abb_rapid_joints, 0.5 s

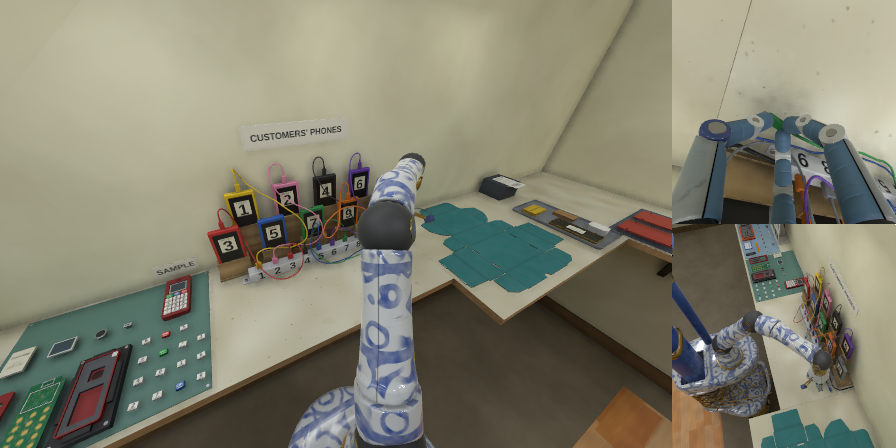R joints 21 35 -32 66 20 86 -138, 469 -329 39, 0 5 -100, 5 100 5, 10, tips 0 -22 146, 8 3 145, -9 3 146. Torso joints 293. Base. Head -26 35. Camera 19 112 515, 74 -36 -57, -44 -90 0
MoveAbsJ [21.2,34.7,-32.4,66.4,19.9,85.9,-138.3], vmax, fine, tool0;
g_MoveTo 10.1;
Set_thumb [0.0,-21.7,145.6];
Set_index [7.8,2.8,145.3];
Set_middle [-8.5,3.2,145.7];
Set_torso [292.8];
Set_base [0.0,0.0,0.0];
Set_head [-26.1,34.8];

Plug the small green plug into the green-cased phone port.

MoveAbsJ [21.0,34.3,-33.1,65.6,20.1,87.3,-136.1], vmax, fine, tool0;
g_MoveTo 0.6;
Set_thumb [0.0,-9.2,140.1];
Set_index [-8.8,-5.3,134.7];
Set_middle [9.0,-5.4,134.1];
Set_base [0.0,-0.1,0.0];
